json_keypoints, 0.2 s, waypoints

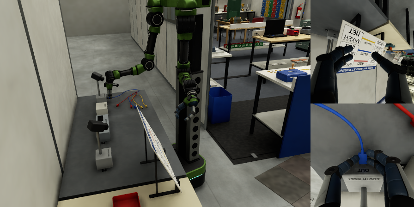R 503 -357 49, 10 -5 -99, 22 98 -3, 15, tips 0 -15 144, 12 17 146, -12 17 146. L 346 589 230, 76 31 -57, -37 93 0, 44, tips 0 31 145, 12 -30 146, -12 -30 147. Base. Camera 1042 1612 899, -41 -81 -42, -88 47 -3
{"right": {"points": [491.1, -350.4, 168.0, 499.0, -373.7, 49.2, 506.5, -339.8, 48.2], "thumb": [0.0, -14.9, 144.0], "index": [11.5, 17.2, 146.4], "middle": [-11.5, 16.5, 146.3]}, "left": {"points": [254.4, 552.1, 298.7, 333.8, 618.5, 230.1, 357.6, 559.2, 230.1], "thumb": [0.0, 31.1, 145.5], "index": [11.5, -30.3, 146.2], "middle": [-11.5, -29.6, 146.6]}, "base": [0.0, 0.0, 0.000]}

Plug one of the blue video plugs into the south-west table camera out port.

{"right": {"points": [500.9, -353.4, 169.8, 511.4, -369.8, 50.9, 515.8, -350.2, 50.3], "thumb": [0.0, 7.5, 133.2], "index": [11.5, -5.6, 136.5], "middle": [-11.5, -6.2, 135.5]}, "left": {"points": [254.8, 551.9, 298.7, 334.1, 618.4, 230.1, 358.0, 559.0, 230.0], "thumb": [0.0, 31.1, 145.4], "index": [11.5, -30.4, 146.1], "middle": [-11.5, -29.7, 146.5]}, "base": [0.1, -0.1, 0.000]}
